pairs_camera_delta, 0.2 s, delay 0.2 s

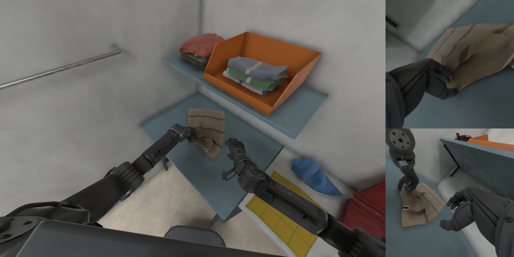R 163 96 643, -4 16 99, -8 -98 16, 36, tips 12 15 104, 18 64 105, 3 64 105, -11 64 102, -23 66 92. L -9 61 838, 1 61 80, -45 72 -54, 21, tips 13 -23 105, 18 -57 105, 4 -57 106, -11 -57 103, -24 -59 92. Base. Head 7 50. Camera 1481, 0 -64 -77

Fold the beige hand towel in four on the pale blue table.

R: position x=+0 y=+0 z=+0 thumb thumb_x=+0 thumb_y=+0 thumb_z=+0 index index_x=+0 index_y=+0 index_z=+0 middle middle_x=+0 middle_y=+0 middle_z=+0 ring ring_x=+0 ring_y=+0 ring_z=+0 little little_x=+0 little_y=+0 little_z=+0 | L: position x=+4 y=+28 z=-21 rotation rx=-0.1 ry=-5.2 rz=-7.0 grip=+2 thumb thumb_x=+0 thumb_y=+2 thumb_z=+0 index index_x=+0 index_y=+0 index_z=+0 middle middle_x=+0 middle_y=+0 middle_z=+0 ring ring_x=+0 ring_y=+0 ring_z=+0 little little_x=+0 little_y=+0 little_z=+0 | base forward=+0 left=+0 turn_left=+0.0 | head pan=+0.0 tilt=-0.1
